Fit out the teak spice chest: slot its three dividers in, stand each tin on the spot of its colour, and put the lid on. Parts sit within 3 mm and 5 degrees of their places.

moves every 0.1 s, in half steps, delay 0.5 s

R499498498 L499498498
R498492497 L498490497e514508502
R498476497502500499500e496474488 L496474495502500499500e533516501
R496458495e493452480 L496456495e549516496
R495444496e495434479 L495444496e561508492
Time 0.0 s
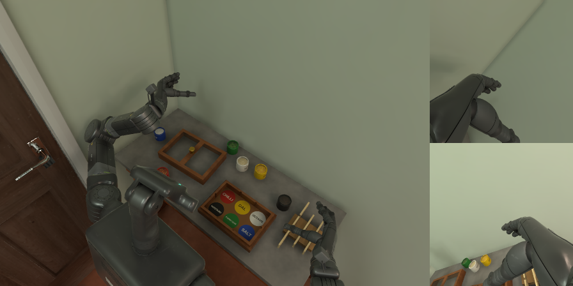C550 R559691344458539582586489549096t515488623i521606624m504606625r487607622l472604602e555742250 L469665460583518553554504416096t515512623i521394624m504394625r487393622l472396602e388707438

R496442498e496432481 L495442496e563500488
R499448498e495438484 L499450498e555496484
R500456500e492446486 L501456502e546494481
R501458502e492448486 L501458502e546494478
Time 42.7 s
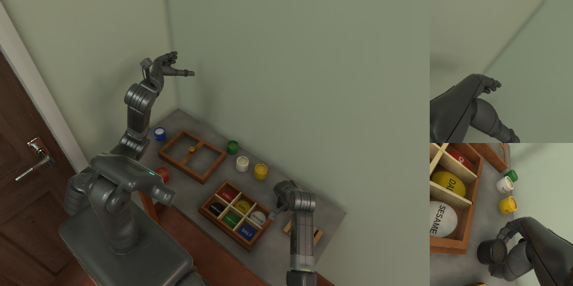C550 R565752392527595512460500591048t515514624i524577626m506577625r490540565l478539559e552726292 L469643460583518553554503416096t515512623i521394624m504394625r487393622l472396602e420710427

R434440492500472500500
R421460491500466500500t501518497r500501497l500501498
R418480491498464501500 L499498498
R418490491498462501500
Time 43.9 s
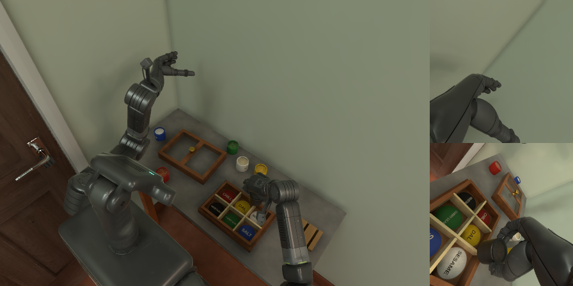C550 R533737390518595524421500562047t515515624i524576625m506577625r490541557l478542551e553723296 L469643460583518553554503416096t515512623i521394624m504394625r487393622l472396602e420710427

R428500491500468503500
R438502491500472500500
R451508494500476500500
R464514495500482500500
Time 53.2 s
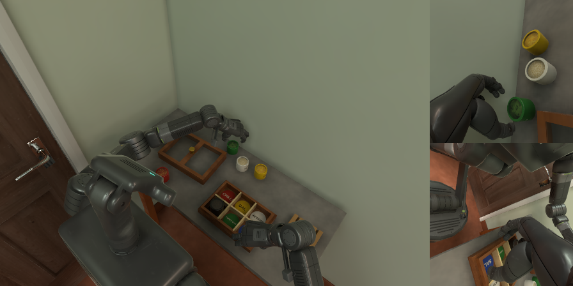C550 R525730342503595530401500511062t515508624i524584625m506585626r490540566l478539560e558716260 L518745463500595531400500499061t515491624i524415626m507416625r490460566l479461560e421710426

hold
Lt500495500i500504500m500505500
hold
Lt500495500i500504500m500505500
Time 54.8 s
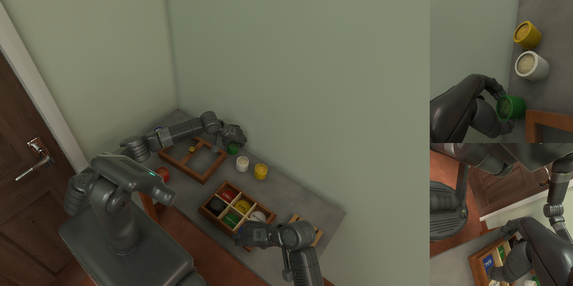C550 R525730342503595530401500511062t515508624i524584625m506585626r490540566l478539560e558716260 L518752463499595531400500499047t515485624i524422625m506423625r490460565l479461559e421714425

L492454419500534500500e479488508
L492476412498536501500r500499497l500500498
L490490410498538501500
L490498410498538501500
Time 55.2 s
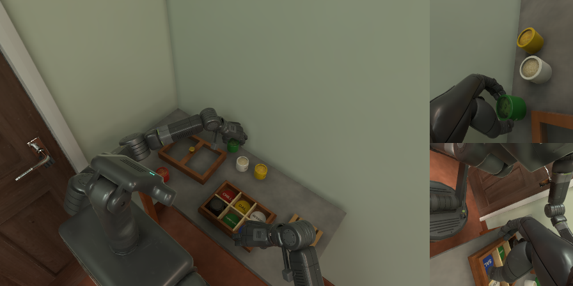C550 R525730342503595530401500511062t515508624i524584625m506585626r490540566l478539560e558716260 L517745462500595531400500501046t515484624i524423626m507424625r490460561l479460555e420711426

L492496412500538500500r500499499l500499499
L492494412499538498500
L492496412497538500500
L490496410498538501500r499498499l500499499
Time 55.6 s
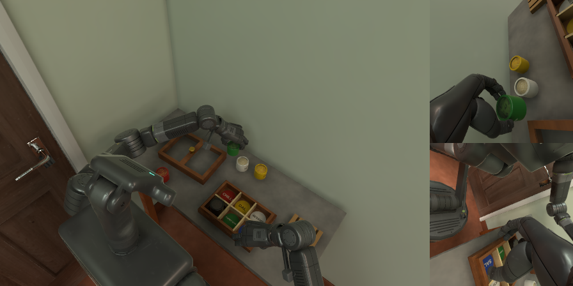C550 R525730342503595530401500511062t515508624i524584625m506585626r490540566l478539560e558716260 L516736447507595531403500523046t515484624i524423626m507424626r490459558l479460553e416709428

L492496412500538500500
L492496412500538500500
L492496412498538501500
L492496412498538501500
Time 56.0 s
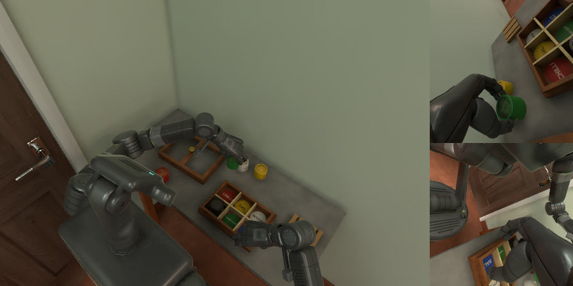C550 R525730342503595530401500511062t515508624i524584625m506585626r490540566l478539560e558716260 L515735428515595528412500548046t515484624i524423626m507424626r490459557l478459552e414711427

L493496410500538500500
L493498413500538500500
L492498416499536498500
L493502423499534498500
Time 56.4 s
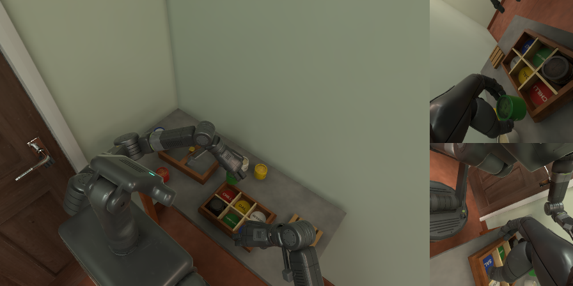C550 R525730342503595530401500511062t515508624i524584625m506585626r490540566l478539560e558716260 L514735410522595523428500570046t515484624i524423626m507424626r490457556l478458551e416713426

L493508433500528500500
L495514446500522500500
L494522462498516501500
L496522478498510501500
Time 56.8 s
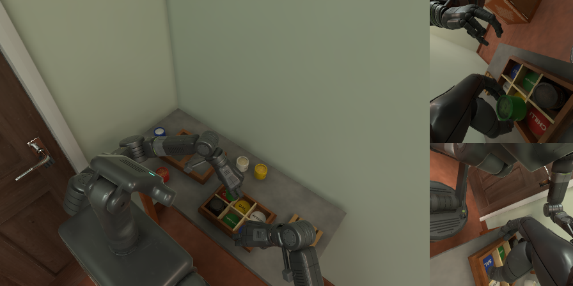C550 R525730342503595530401500511062t515508624i524584625m506585626r490540566l478539560e558716260 L513735392527595516450499586046t515484624i524423626m507424626r490457556l478458551e421714424

hold
hold
hold
hold
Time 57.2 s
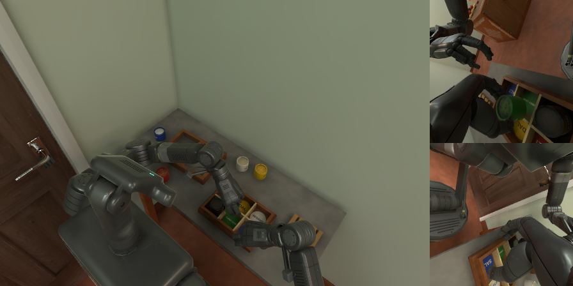C550 R525730342503595530401500511062t515508624i524584625m506585626r490540566l478539560e558716260 L512736377530595510469499595046t515484624i524423626m507424626r490457556l478458551e426716422

hold
L498510501
L498524501
L498532501498500501500
L498532501
L498528501
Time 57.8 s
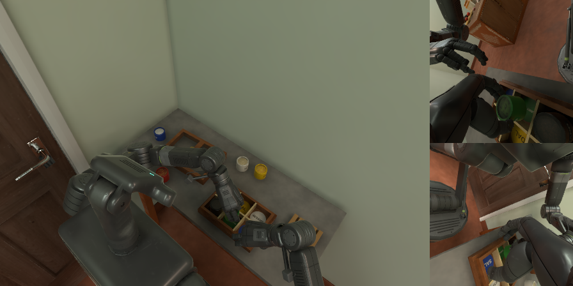C550 R525730342503595530401500511062t515508624i524584625m506585626r490540566l478539560e558716260 L512739375530595508473500596046t515484624i524423626m507424626r490457556l478458551e426718421

L497524500
L497518500
L497512500
hold
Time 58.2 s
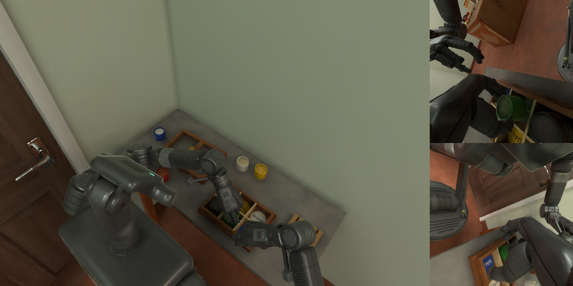C550 R525730342503595530401500511062t515508624i524584625m506585626r490540566l478539560e558716260 L512744375529595508473500596046t515484624i524423626m507424626r490457556l478458551e425720420

L498500501
hold
hold
Lt500491499i500505499m500505499
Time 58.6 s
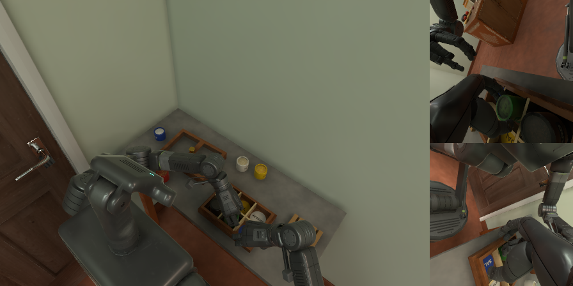C550 R525730342503595530401500511062t515508624i524584625m506585626r490540566l478539560e558716260 L512749375529595508473500596046t515484624i524423626m507424626r490457556l478458551e424722419

L498498501t499500500i500501500m500501500
L498496501t500501500i500499500m500499500
L497492500t500501500i500498500m500498500
L497478500t500501500i500497500m500497500
L500462503t500502500i500497500m500497500
L512458523500492500500t500506500i500494500m500493500r500502504l500501503
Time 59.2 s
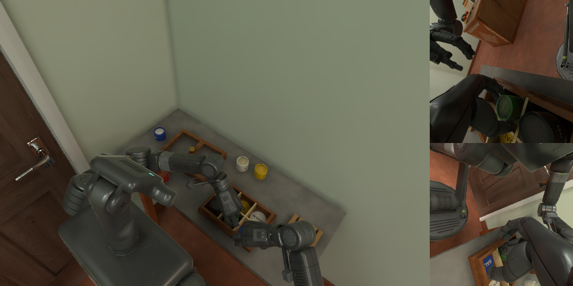C550 R525730341503595530401500511062t515508624i524584625m506585626r490540566l478539560e558716260 L512750375529595508473500596047t515485624i524423625m507424626r490457556l478458551e424722418

L527464547500480500500t500504500r500501504
L544478572500470500500m500496500r500502507l501502506
L553490585502464499500r500500504l501501503
L556496593502462499500i499500500r500500504l500500503
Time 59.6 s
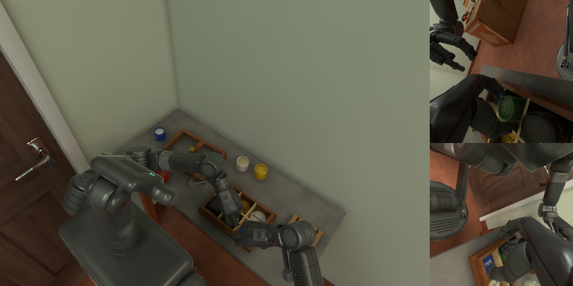C550 R525730342503595530401500511062t515508624i524584625m506585626r490540566l478539560e558716260 L512747375529595508473500596051t515487624i524420626m507421626r490457556l478458551e424722419

L556498593502462499500r500500502l500500502
L556498593500460497500r500500502
L558498594500460497500r500500502
L555498591502462499500l501500501
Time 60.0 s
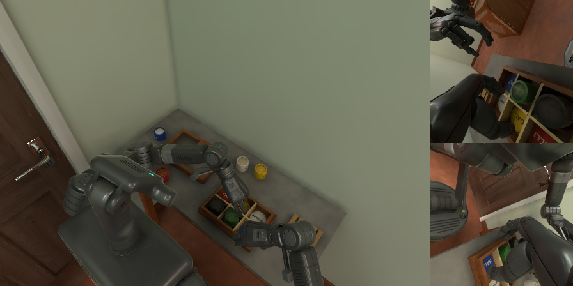C550 R525730342503595530401500511062t515508624i524584625m506585626r490540566l478539560e558716260 L519741386527595512458500591061t515491624i524415626m507415626r490459561l478460555e427718421

L554498587502464499500r500501501e536474498
L550500577503466498500
L540502567503472498500r500501501l500501501
L531506552502478499500
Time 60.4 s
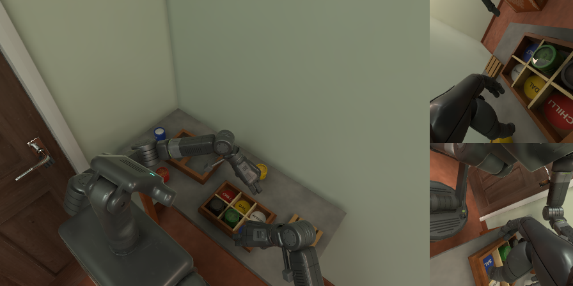C550 R525730342503595530401500511062t515508624i524584625m506585626r490540566l478539560e558716260 L531741405523595519435500576061t515491624i523415626m507415626r490459564l478460558e431715421

L522508536502484499500
L510508520502490499500
Ll501500500
hold
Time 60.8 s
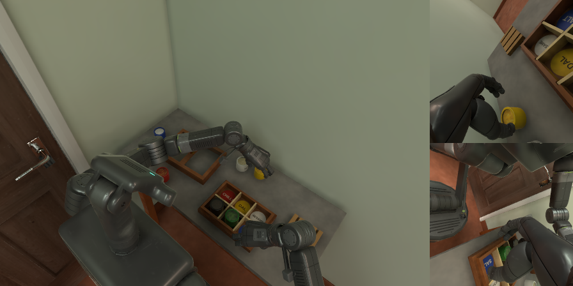C550 R525730342503595530401500511062t515508624i524584625m506585626r490540566l478539560e558716260 L542742423518595525418500558061t515491624i523415626m507415626r490460566l479460559e439710420

hold
L497516500
L498534501
L498542501
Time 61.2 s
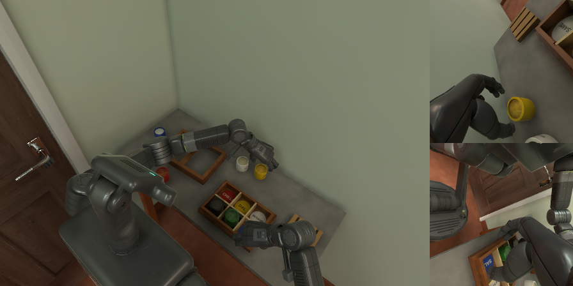C550 R525730342503595530401500511062t515508624i524584625m506585626r490540566l478539560e558716260 L546744429515595527413500549061t515491624i523415626m507415626r490460566l478461560e443709419

L497534500
L497518500
L497504500
hold
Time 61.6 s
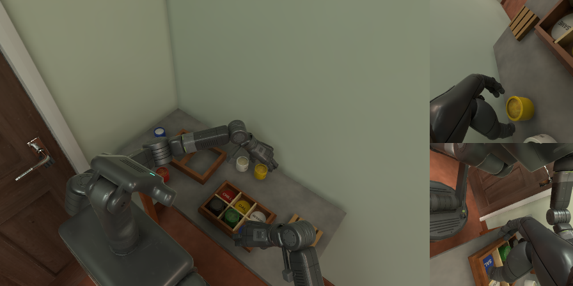C550 R525730341503595530401500511062t515508624i524584625m506585626r490540566l478539560e558716260 L546746429515595527413500549061t515491624i523415626m507415626r490460566l479461560e443709418

hold
Lt500495500i500504500m500505500
hold
Lt500495500i500504500m500505500
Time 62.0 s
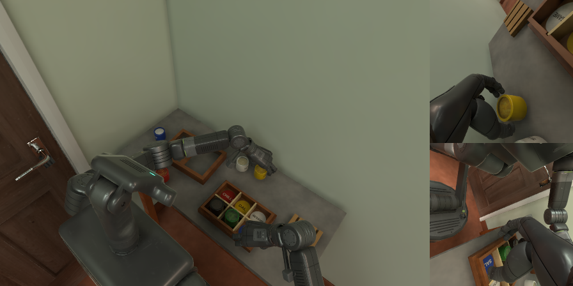C550 R525730342503595530401500511062t515508624i524584625m506585626r490540566l478539560e558716260 L546752429516595527413500549061t515491624i523415626m507415626r490460566l479461560e443712417

Lt500496500i500505500m500506500
Lt500496500i500505500m500506500
Lt500496500i500505500m500506500
Lt500498500i500501500m500502499
Lt501491499i500503499m499504498r500500498l500500499
Lt501483498i500506499m499507498r500500497l500500497
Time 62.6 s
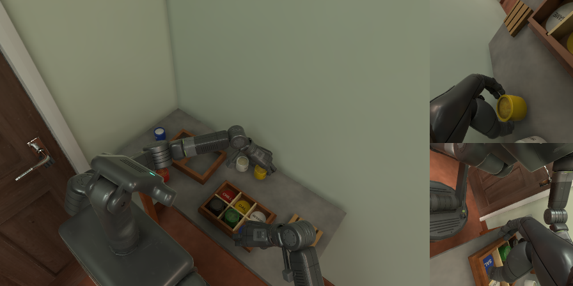C550 R525730342503595530401500511062t515508624i524584625m506585626r490540566l478539560e558716260 L546752430515595527413500549053t515487624i523419626m507419626r490460566l479461560e443712417

Lt501481497i499508499m499508498l501500497
L498484497t501481497i499509499m500510498r500500497
L495462494500502500500i499510499r500500497l501499497
L488440484500510500500
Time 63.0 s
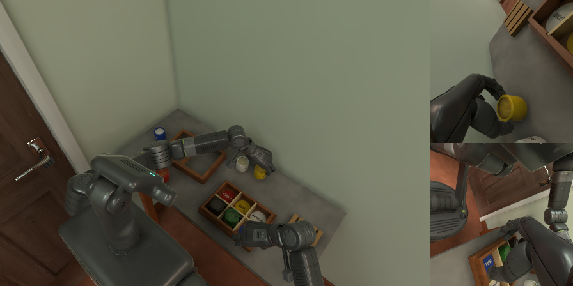C550 R525730342503595530401500511062t515508624i524584625m506585626r490540566l478539560e558716260 L546752429515595527413500549049t515487625i523422626m507423626r490460566l479461560e443712417

R497498500 L475430463500522500500r500500497
L468440447500530500500r500499497l500500498
L462460436500534500500
L460478433500536500500r500499497l500500498
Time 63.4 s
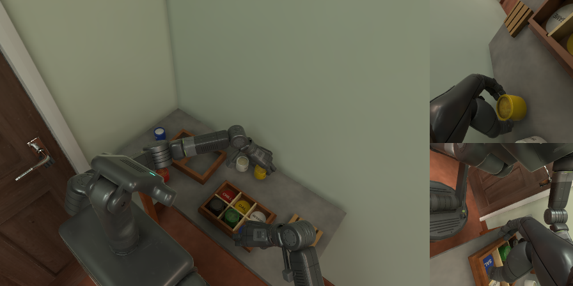C550 R525730342503595530401500511062t515508624i524584625m506585626r490540566l478539560e558716260 L546751429515595527413500549046t515484624i523422625m506423625r490460563l479461557e443712417

L460490433498538501500
L461494434498538501500
L461494434500538500500r500499499l500499499e485504504
L461496434500538500500
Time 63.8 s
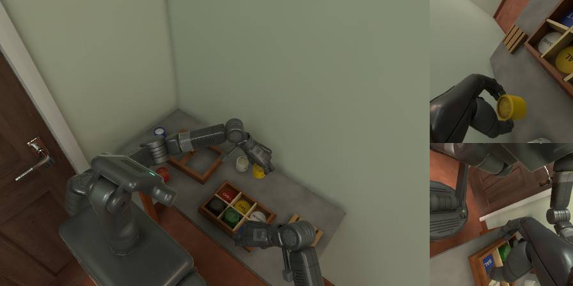C550 R525730342503595530401500511062t515508624i524584625m506585626r490540566l478539560e558716260 L541739421520595525422500563046t515485624i524423625m506424625r490460559l479460554e440709420

L461498437498536501500
L466502441498532501500r499499499l500499499
L470502450498528501500
L475508459500524500500
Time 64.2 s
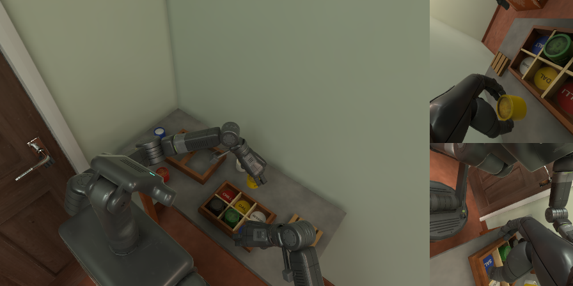C550 R525730342503595530401500511062t515508624i524584625m506585626r490540566l478539560e558716260 L534737407525595519441500581046t515485624i524423625m506424625r490459557l479460552e436711421

L479514468500518500500
L487514480500510500500
L494504492498504501500
hold
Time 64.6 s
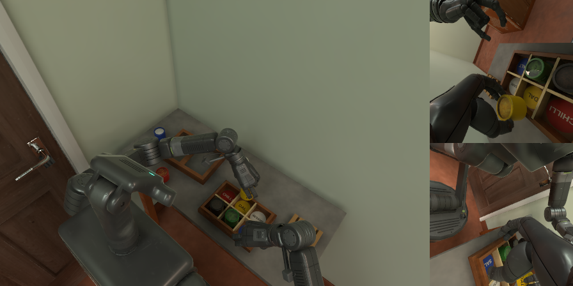C550 R525730342503595530401500511062t515508624i524584625m506585626r490540566l478539560e558716260 L527737395529595512462500593046t515485624i524423625m506424625r490458556l478459551e434712421

hold
L497498500
L497500500
L497510500
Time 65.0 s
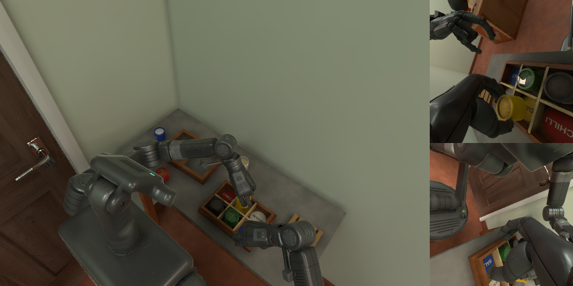C550 R525730342503595530401500511062t515508624i524584625m506585626r490540566l478539560e558716260 L524740389530595509473499596046t515485624i524423625m506424625r489458556l478458551e433715420

L498522501
L498530501501500502500
L500530500
L499526498
L497522500
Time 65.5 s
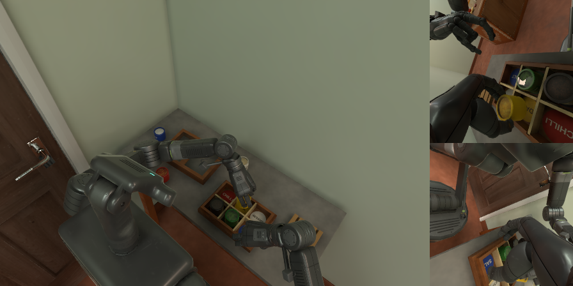C550 R525730342503595530401500511062t515508624i524584625m506585626r490540566l478539560e558716260 L524740389530595508473500596046t515485624i524423625m506424625r489458556l478458551e433715420

L496516501
L496510501
L497504500
hold
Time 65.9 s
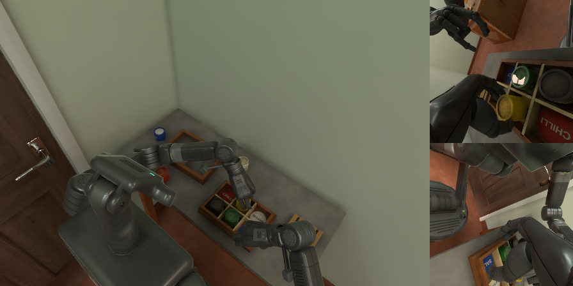C550 R525730342503595530401500511062t515508624i524584625m506585626r490540566l478539560e558716260 L524745389529595509473499596046t515485624i524423625m506424625r489458556l478458551e433717419

hold
Lt500491499i499505499m500505499
L497498500t501500500i500500501m500501500
L497496500t500501500i500499500m500499500
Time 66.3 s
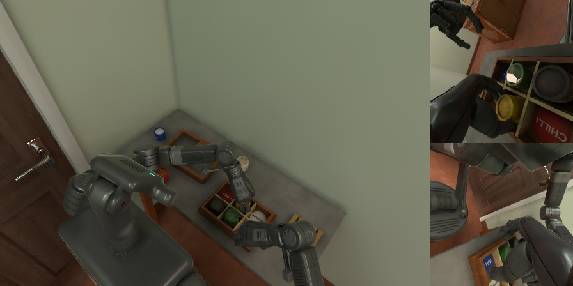C550 R525730342503595530401500511062t515508624i524584625m506585626r490540566l478539560e558716260 L524750389529595509473499596046t515485624i524423625m506424625r489458556l478458551e432719418

L498492501t500501500i500498500m500498500
L498478501t500501500i500498500m500497500
L498460504t500502500i500497500m500497500
L498456521500490500500t500505500i500494500m500493500r500500503l500501503
L501466544500480500500r500501504
L502480566499470498500t500503500i500497500r501503504l501502506
L502490580499464498500m500499500r500501505l501501503
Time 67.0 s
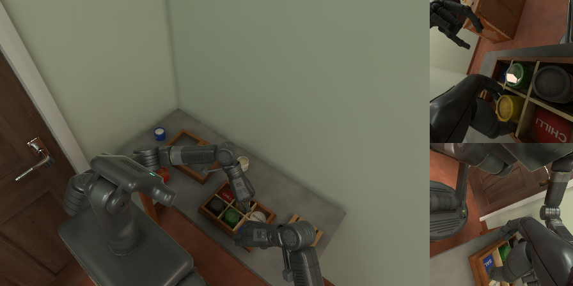C550 R525730342503595530401500511062t515508624i524584625m506585626r490540566l478539560e558716260 L524749389529595509473499596050t515487625i524421626m506422626r489458556l478458551e432719418

L502498586500462500500r500500504
L504500586500462500500r500500504l500500502
L504500586502460499500r500500502
L503500585502460499500r500500502
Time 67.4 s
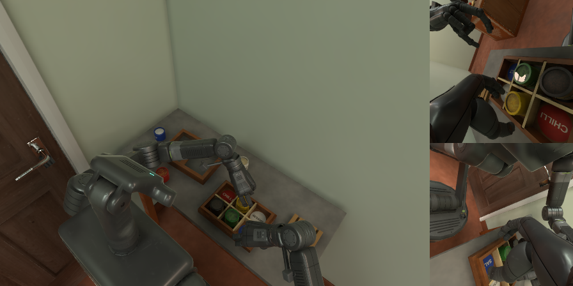C550 R525730342503595530401500511062t515508624i524584625m506585626r490540566l478539560e558716260 L524742393528595511467499594059t515491625i524416626m506416626r490458558l478459553e432715420

L502498583502462499500r500500502l501500502e488486511
L504500579502464499500
L504500572502468499500
L502504563502472499500
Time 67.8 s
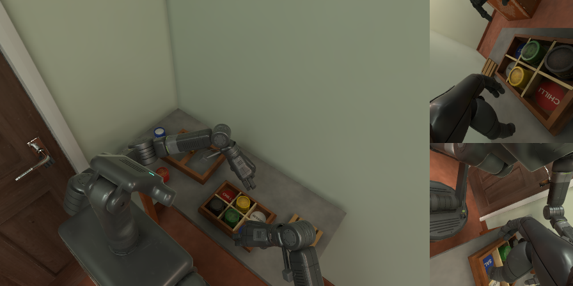C550 R525730342503595530401500511062t515508624i524584625m506585626r490540566l478539560e558716260 L525741411525595517444500583061t515492625i524415626m506415626r490459563l478460556e428714422

L501506549500478500500
L501510534500484500500
L500506517502490499500
L499502506502496499500
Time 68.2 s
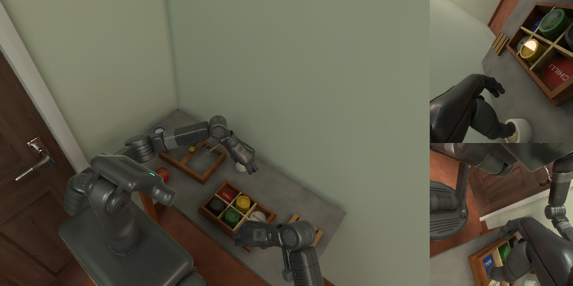C550 R525730342503595530401500511062t515508624i524584625m506585626r490540566l478539560e558716260 L526742428519595523423500564061t515492625i524415626m506415626r490460566l479460559e426712424

hold
hold
L497516500
L497534500
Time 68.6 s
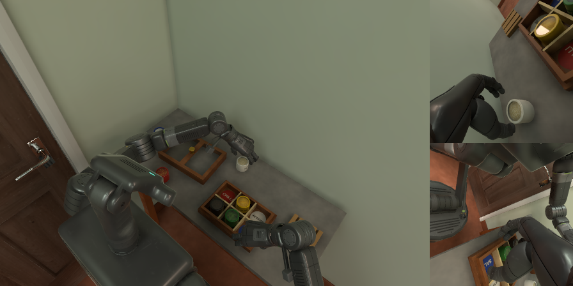C550 R525730342503595530401500511062t515508624i524584625m506585626r490540566l478539560e558716260 L527743439515595526414500551061t515492625i524415626m506415626r490460566l479460559e426711424

L496542498
L499532498
L499518498
hold
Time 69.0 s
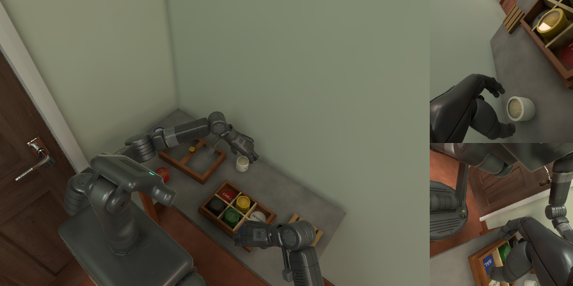C550 R525730342503595530401500511062t515508624i524584625m506585626r490540566l478539560e558716260 L527744440515595527413500549061t515492625i524415626m506415626r490460566l479460559e426711424

hold
hold
Lt500495500i500504500m500505500
hold
